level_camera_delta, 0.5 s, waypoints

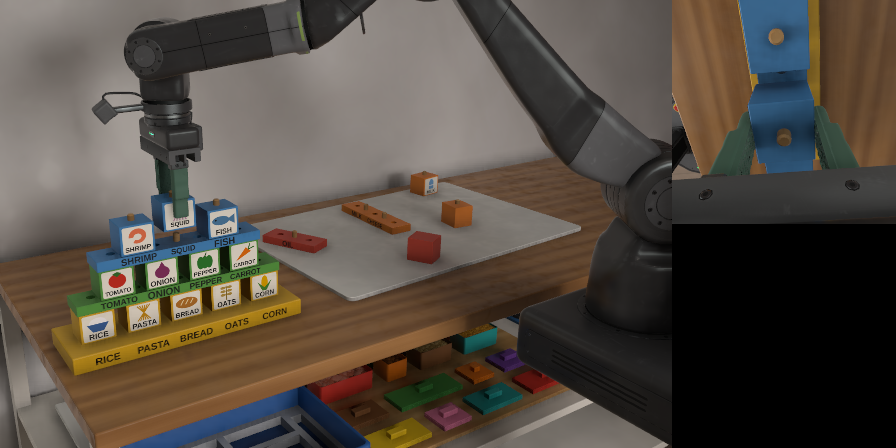R -233 340 1058, 0 100 0, -55 0 83, 43. Base. Camera 541, 0 33 94, 100 -1 0

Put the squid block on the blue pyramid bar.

R501501502500500500490 B500500500
